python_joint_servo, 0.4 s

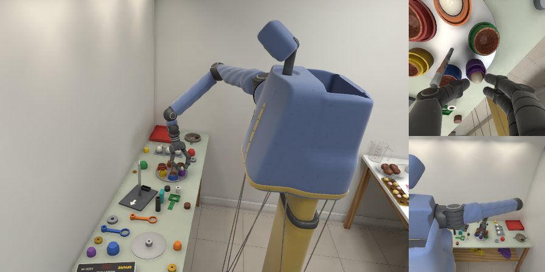R joints 75 70 -114 102 -61 8 -82, 484 -498 861, -29 25 -93, -90 -39 17, 29, tips 0 -26 176, 15 25 178, -15 25 178. Torso joints 922. Base. Camera 406 1218 1979, -3 -89 -46, -100 -1 8
arm.servo_j([1.314, 1.219, -1.988, 1.776, -1.066, 0.148, -1.437])
arm.gripper.move(0.029)
arm.move_thumb(0.000, -0.026, 0.176)
arm.move_index(0.015, 0.025, 0.178)
arm.move_middle(-0.015, 0.025, 0.178)
torso.move(0.922)
base.move(0.000, 0.000, 0.000)

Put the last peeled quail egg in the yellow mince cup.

arm.servo_j([1.378, 1.302, -1.944, 1.796, -1.156, 0.183, -1.443])
arm.move_thumb(0.000, -0.027, 0.176)
